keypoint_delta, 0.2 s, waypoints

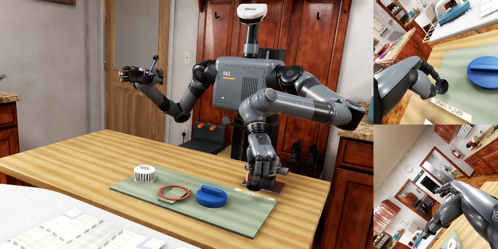R -181 118 1262, 33 -5 -94, -94 -8 -33, 96, tips 17 -13 122, 29 106 123, 6 107 125, -18 107 121. L 226 376 880, -1 100 -1, -23 1 97, 1, tips 16 -33 123, 24 -56 125, 6 -44 69, -13 -40 61. Base. Camera 455, 1 24 97, 100 -6 0

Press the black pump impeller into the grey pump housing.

R500501500t500500500 L501486501499500494497500502t503490498i499510496m500499494r500499497 B500500500
